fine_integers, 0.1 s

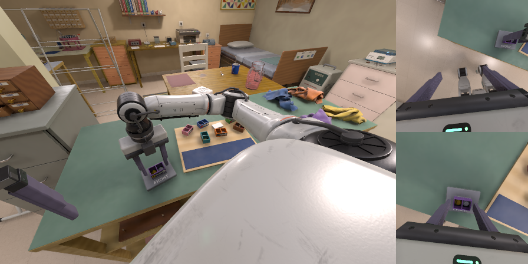R 426 -160 61, 0 0 -100, -27 -96 0, 70. L 350 106 225, 0 0 -100, 0 -100 0, 128. Base. Head -48 43. Camera 125 -62 495, 48 -54 -68, -75 -66 0
42576,-15967,6076,-31127,4206,54,6977,34979,10610,22496,31412,7,-8,12800,0,0,0,-8438,7539

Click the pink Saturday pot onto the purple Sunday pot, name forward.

42639,-16415,6958,-31138,4134,71,6977,35007,10609,22474,31412,7,-6,12800,-6,0,0,-8426,7539
